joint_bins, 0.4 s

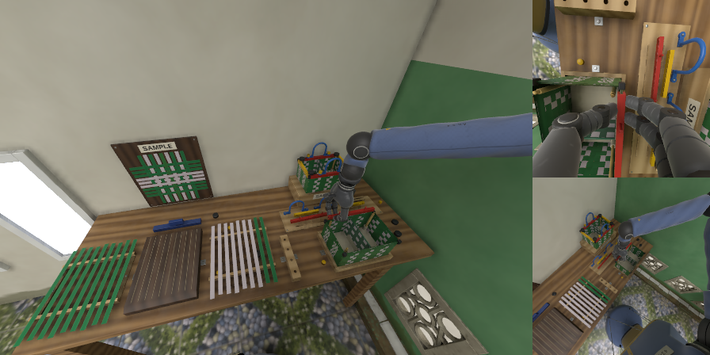R joints 105 49 -120 119 -69 -2 144, 657 -292 173, 3 -1 -100, 97 24 3, 7, tips 0 -16 176, 15 14 178, -15 14 178. Torso joints 796. Base. Camera 142 -4 821, 76 3 -65, 4 -100 0

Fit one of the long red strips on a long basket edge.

127 129 128 126 129 130 126 0 128 128 128 128 128 128 128 128 128 128 128 128 128
